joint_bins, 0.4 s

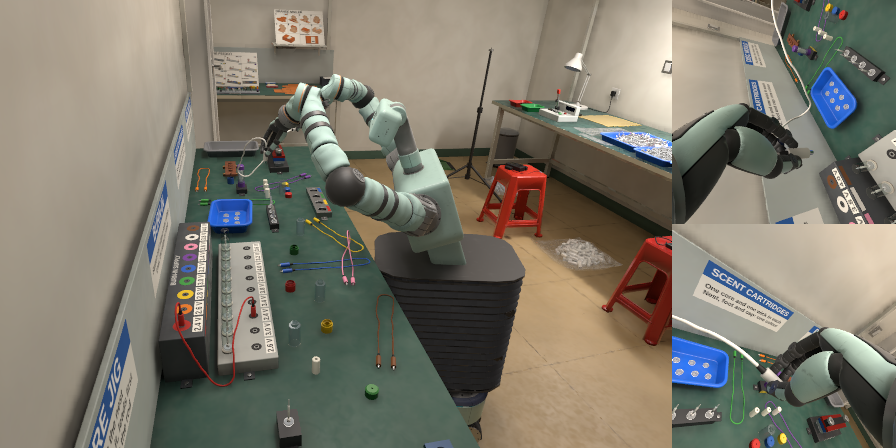R joints 154 74 -83 114 122 -118 129, 540 -152 337, 29 4 -96, 91 -32 26, 7, tips 13 29 104, 20 48 105, 5 49 105. L joints 137 74 -64 100 125 -96 22, 578 153 344, 43 26 -87, -51 86 0, 5, tips 13 -31 105, 20 -49 105, 5 -48 106. Torso joints 69. Base. Camera 324 1381 747, 3 -89 -45, -100 -6 5

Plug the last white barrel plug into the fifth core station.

109 121 137 126 80 150 124 0 128 128 128 128 128 128 128 128 128 101 131 133 117 115 148 98 0 127 127 127 128 128 128 128 128 128 128 128 128 128
